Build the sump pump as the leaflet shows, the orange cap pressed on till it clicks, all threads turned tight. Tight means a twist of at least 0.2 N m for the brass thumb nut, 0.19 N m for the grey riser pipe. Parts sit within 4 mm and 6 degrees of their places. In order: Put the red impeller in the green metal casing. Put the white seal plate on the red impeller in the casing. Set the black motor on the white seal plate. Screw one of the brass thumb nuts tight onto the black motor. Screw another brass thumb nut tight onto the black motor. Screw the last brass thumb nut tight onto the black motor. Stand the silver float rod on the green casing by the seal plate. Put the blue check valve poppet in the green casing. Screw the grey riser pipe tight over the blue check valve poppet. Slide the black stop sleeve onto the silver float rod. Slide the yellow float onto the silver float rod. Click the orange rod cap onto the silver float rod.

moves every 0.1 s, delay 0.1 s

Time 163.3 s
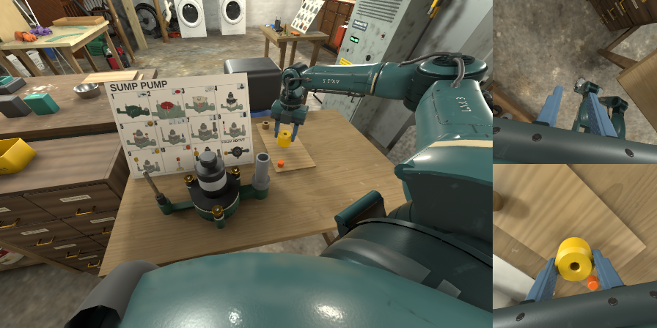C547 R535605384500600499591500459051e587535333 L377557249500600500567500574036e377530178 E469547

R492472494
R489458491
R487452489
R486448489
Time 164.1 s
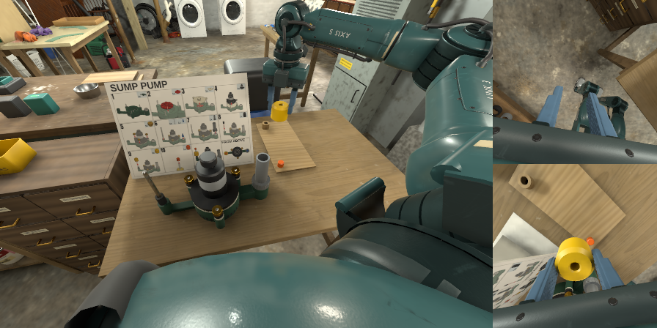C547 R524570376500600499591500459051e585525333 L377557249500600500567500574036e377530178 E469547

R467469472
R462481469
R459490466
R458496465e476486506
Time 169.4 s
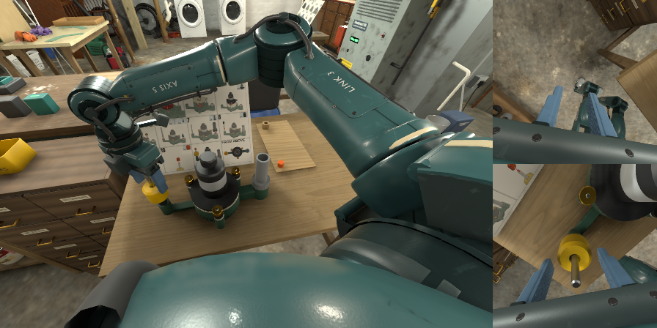C547 R442587318500600498591499459066e515521335 L377557249500600500567500574036e377530178 E469547

R504466514
R507481527
R511497541
R516509548
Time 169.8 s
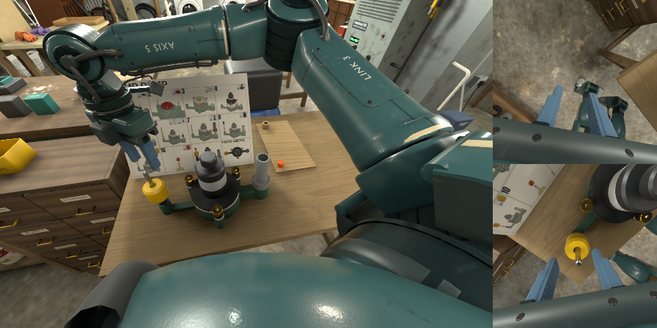C547 R443573324500600498591499459046e518516335 L377557249500600500567500574036e377530178 E469547

R522513547
R529515541
R538516533
R545516523
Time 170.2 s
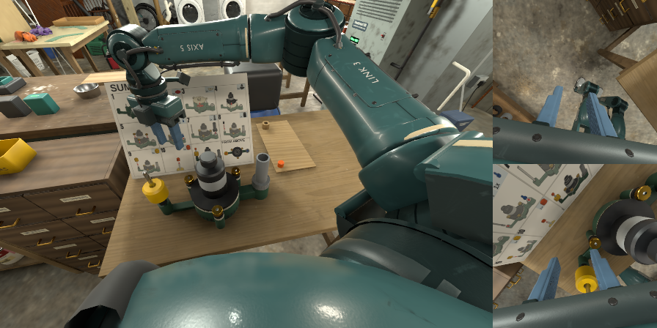C547 R453578344500600498591499459046e528520339 L377557249500600500567500574036e377530178 E469547

R549516515e547502506
R550516510e548502503
R550515509
R551515509
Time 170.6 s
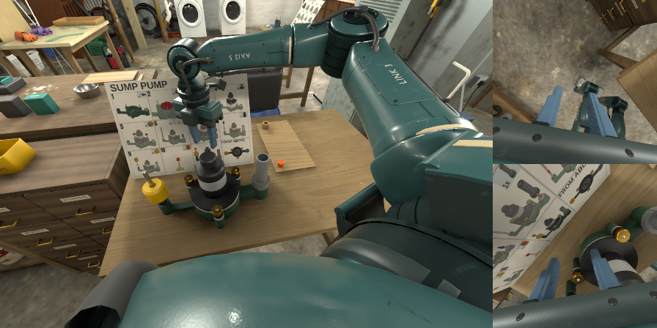C547 R473585352500600498591500459046e547522342 L377557249500600500567500574036e377530178 E469547

R551515509
R550515509
R550516509
R552516509
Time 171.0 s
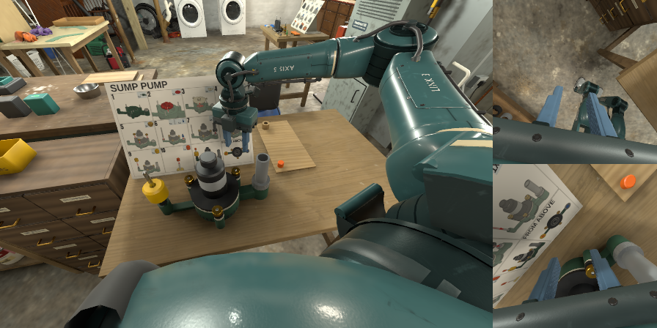C547 R495592356500600499591500459046e568526340 L377557249500600500567500574036e377530178 E469547

R551515509
R551515509
R549515509500500500500
R541516507
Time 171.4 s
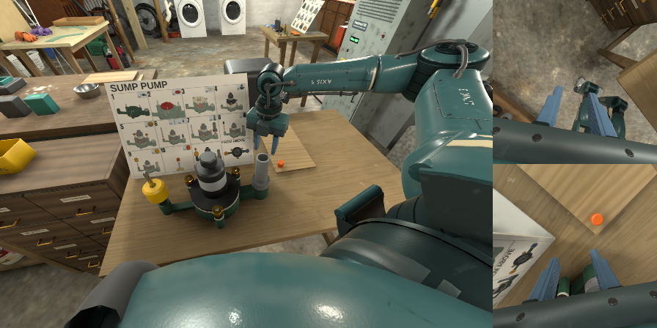C547 R517599360500600499591500459046e586531333 L377557249500600500567500574036e377530178 E469547

R527517505
R513513503
R505507501
hold
